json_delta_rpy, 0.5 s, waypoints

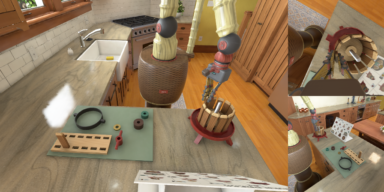R 433 198 183, 0 -2 -100, 88 48 -1, 10. Base. Camera 1028 -127 653, -79 -1 -62, -2 100 1

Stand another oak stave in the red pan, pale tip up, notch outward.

{"arm": {"position": {"x": 0.4, "y": 0.2, "z": -13.9}, "rotation": {"roll": 0.1, "pitch": -0.2, "yaw": 0.0}, "grip": 0.00}, "base": {"forward": 0.0, "left": -0.1, "turn_left": 0.0}}
